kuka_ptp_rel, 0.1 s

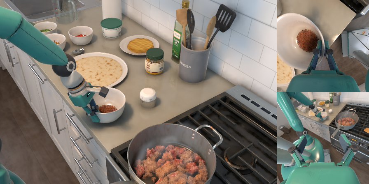R joints -8 -17 115 48 76 101, 293 -63 389, 5 92 -39, 98 -12 -16, 96. L joints 54 -4 132 7 20 102, 291 476 48, 34 8 -94, -22 -96 -16, 5. Torso joints 560. Camera 558 -259 773, -13 77 -62, 99 17 1

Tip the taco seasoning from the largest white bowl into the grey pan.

R: PTP_REL {A1 -0.08, A2 0.03, A3 -0.01, A4 -0.01, A5 -0.07, A6 0.04}
L: PTP_REL {A1 -0.45, A2 -1.75, A3 -0.98, A4 -0.94, A5 2.58, A6 1.30}
L: GRIP(0.0)
